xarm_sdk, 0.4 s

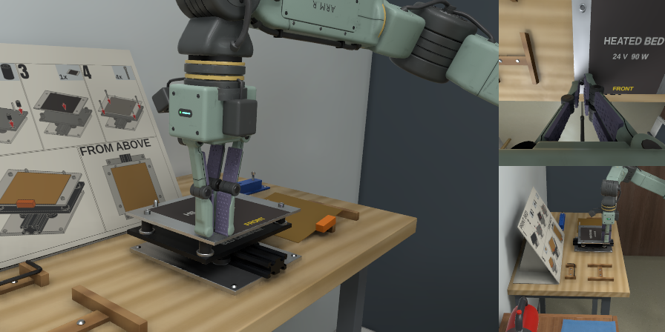R 356 543 83, 0 0 -100, 63 -78 0, 6. Base. Camera -159 628 259, 95 -24 -21, -23 -97 5
arm.set_servo_cartesian([356.3, 542.7, 83.3, -179.9, 0.0, 38.8])
arm.set_gripper_position(45)
base.move(0.0, 0.0, 0.0)

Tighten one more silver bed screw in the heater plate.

arm.set_servo_cartesian([355.8, 544.5, 83.3, -179.9, 0.0, 19.0])
arm.set_gripper_position(0)
